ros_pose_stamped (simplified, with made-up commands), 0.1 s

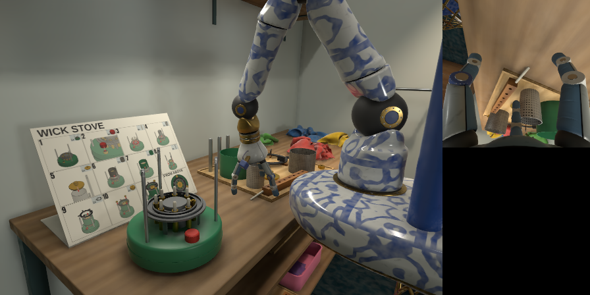R 359 23 69, -7 -22 -97, 98 -21 -2, 131, tips 0 -73 150, 64 37 149, -64 37 149. Base. Camera -51 717 394, 60 -76 -25, -78 -63 1
pose: {position: {x: 0.3588, y: 0.0233, z: 0.0692}, orientation: {x: 0.771, y: 0.625, z: -0.098, w: 0.066}}
gripper: {position: 0.1310}
thumb: {thumb_x: 0.0000, thumb_y: -0.0729, thumb_z: 0.1502}
index: {index_x: 0.0642, index_y: 0.0369, index_z: 0.1493}
middle: {middle_x: -0.0638, middle_y: 0.0367, middle_z: 0.1495}
base: {forward: 0.0000, left: 0.0000, turn_left: 0.000}

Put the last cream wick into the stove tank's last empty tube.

pose: {position: {x: 0.3588, y: 0.0231, z: 0.0690}, orientation: {x: 0.771, y: 0.625, z: -0.098, w: 0.066}}
gripper: {position: 0.1421}
thumb: {thumb_x: 0.0000, thumb_y: -0.0824, thumb_z: 0.1471}
index: {index_x: 0.0709, index_y: 0.0410, index_z: 0.1464}
middle: {middle_x: -0.0708, middle_y: 0.0407, middle_z: 0.1466}
base: {forward: 0.0001, left: 0.0000, turn_left: 0.000}
